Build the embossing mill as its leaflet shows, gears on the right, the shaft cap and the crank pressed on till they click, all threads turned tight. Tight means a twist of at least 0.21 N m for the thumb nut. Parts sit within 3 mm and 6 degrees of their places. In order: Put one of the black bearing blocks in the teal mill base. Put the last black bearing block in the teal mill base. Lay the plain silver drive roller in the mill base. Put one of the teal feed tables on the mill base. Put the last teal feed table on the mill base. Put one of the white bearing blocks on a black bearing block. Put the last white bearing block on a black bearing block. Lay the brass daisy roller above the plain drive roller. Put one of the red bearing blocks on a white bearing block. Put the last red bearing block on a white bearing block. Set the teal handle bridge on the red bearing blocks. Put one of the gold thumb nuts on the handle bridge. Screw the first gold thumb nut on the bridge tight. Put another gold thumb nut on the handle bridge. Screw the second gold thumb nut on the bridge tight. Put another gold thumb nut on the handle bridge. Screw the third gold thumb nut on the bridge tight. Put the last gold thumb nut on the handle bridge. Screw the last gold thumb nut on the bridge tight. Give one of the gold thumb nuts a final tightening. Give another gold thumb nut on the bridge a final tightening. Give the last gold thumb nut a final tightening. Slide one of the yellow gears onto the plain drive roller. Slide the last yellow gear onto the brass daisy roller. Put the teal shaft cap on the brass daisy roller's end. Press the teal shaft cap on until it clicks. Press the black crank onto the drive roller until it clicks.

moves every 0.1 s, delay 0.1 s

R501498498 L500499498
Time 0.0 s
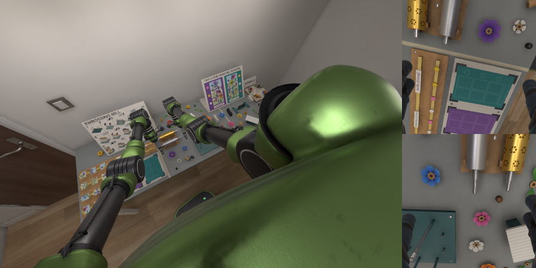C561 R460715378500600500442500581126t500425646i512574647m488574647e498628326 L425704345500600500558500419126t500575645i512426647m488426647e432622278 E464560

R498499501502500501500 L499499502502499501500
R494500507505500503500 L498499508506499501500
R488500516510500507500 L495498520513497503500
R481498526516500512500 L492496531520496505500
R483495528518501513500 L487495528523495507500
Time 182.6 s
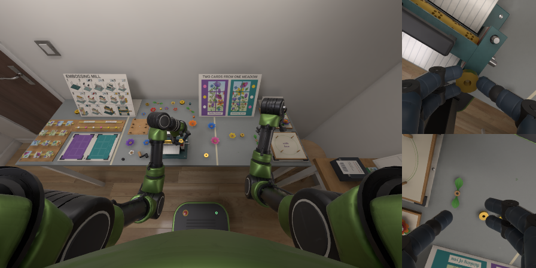C558 R587657353500600501409500458038t500472645i512527647m488527647e559650276 L470666344500600500589500545016t500517643i512484645m488484645e445655262 E500557

L498499501500501500500
hold
hold
L499499502500509500500
L499499502500517500500
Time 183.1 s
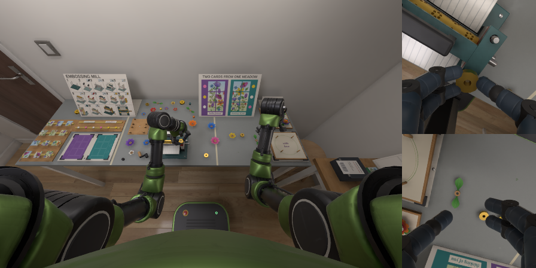C558 R587657353500600501409500458038t500472645i512527647m488527647e559650276 L470666344499600499590501544016t500517643i512484645m488484645e445654263 E500557

L499499502501524500500
L499499502501525500500
L499499503501519499500
hold
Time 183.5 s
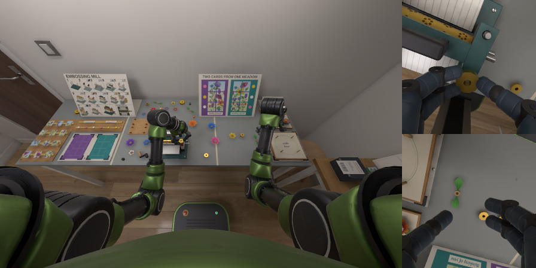C558 R587657354500600501409500458038t500472645i512527647m488527647e559650276 L470666344499600500597501523016t500517643i512484645m488484645e445654266 E500557

hold
hold
hold
L499499501t500487495i500512496m500512496
L499499500t500501500i500501500m500501500
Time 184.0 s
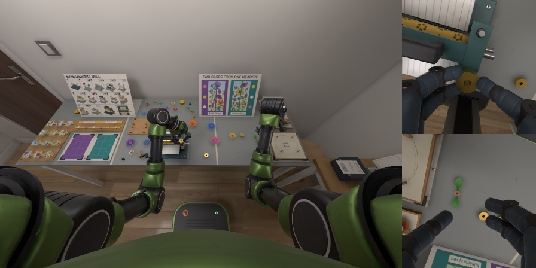C557 R587657354500600501409500458038t500472645i512527647m488527647e559650276 L470666344500600500598500517016t500517643i512484645m488484646e445654267 E500557

L499498499t500501500i500499500m500499500
L500499500500499500500t500502500i500497500m500498500
L500499500500488500500
L500500499500473500500i500499500
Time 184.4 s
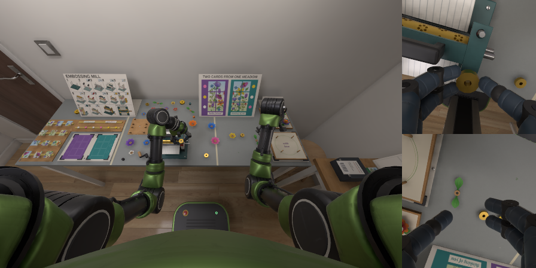C558 R587657353500600501409500458038t500472645i512527647m488527647e559650276 L470666343500600500598500520022t500520643i512481646m488480646e445654266 E500557

L500500498500455500500m500501499
L500500498501443500500
L500499499501443500500t500499500
L499499500501452500500t500505502i500498501m500502501
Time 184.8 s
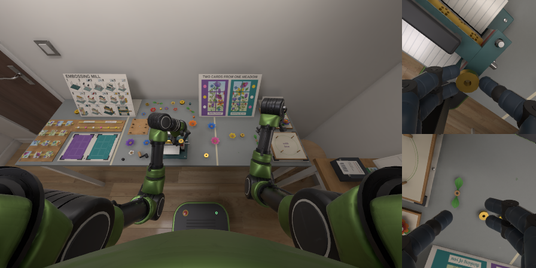C558 R587657353500600501409500458038t500472645i512527647m488527647e559650276 L470666343500600499572501569023t500520643i512481646m488481646e445655259 E500557

L499499500501469500500m500503501
L499499499501484500500t500499501i500502500m500502500
Lt500483494i500513495m500512495
Lt500472487i500522491m500521491
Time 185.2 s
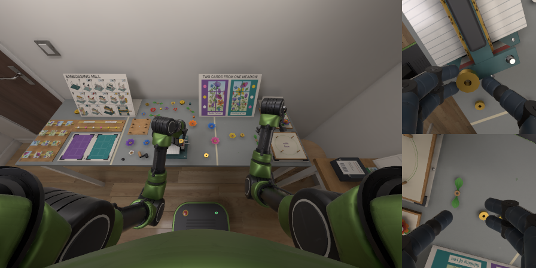C558 R587657353500600501409500458038t500472645i512527647m488527647e559650276 L470666343500600500551500586021t500520644i512483646m488482646e445655257 E500557

Lt500472485i500522490m500523489
L500499499t500475488i500520492m500522491
Lt500475488i500521492
L500499499500502500500t500474487i500522491m500523490
L500499499500509500500
